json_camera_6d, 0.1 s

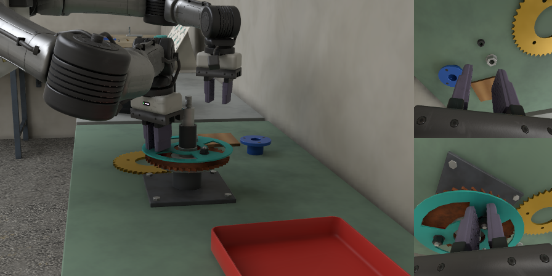R -98 9 1122, 2 95 32, -78 -18 59, 14. L 26 -96 1311, -3 96 27, -95 -11 30, 30. Base. Camera 418, 3 -96 -27
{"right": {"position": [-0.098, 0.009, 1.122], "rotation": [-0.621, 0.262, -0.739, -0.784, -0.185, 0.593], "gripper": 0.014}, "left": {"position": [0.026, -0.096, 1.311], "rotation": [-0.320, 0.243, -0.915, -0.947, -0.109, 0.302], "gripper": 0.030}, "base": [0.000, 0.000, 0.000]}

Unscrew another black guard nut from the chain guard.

{"right": {"position": [-0.094, 0.010, 1.119], "rotation": [-0.353, 0.309, -0.883, -0.936, -0.117, 0.333], "gripper": 0.008}, "left": {"position": [0.026, -0.096, 1.311], "rotation": [-0.320, 0.243, -0.915, -0.947, -0.109, 0.302], "gripper": 0.030}, "base": [0.000, 0.000, 0.000]}
